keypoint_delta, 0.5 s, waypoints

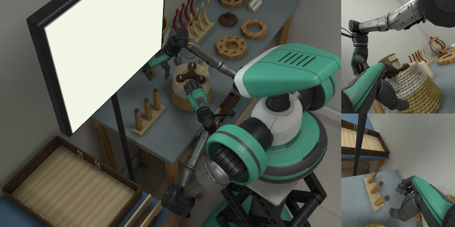R -107 1294 1220, 0 100 0, -100 0 -3, 48, tips 15 15 124, 21 78 125, 4 78 125, -12 78 122, -28 81 110. L 54 1392 1205, -17 65 74, 24 75 -61, 79, tips 15 0 124, 21 -94 126, 4 -95 125, -13 -94 122, -28 -95 107. Base. Camera 1506, -3 78 62, 100 4 0

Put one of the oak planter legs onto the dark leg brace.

R481544492495500500504499499t500502500i500499500m500499500r500500500l500500500 L499504501498490507504514490t500500501i500504500m500507500r500501499 B500500500
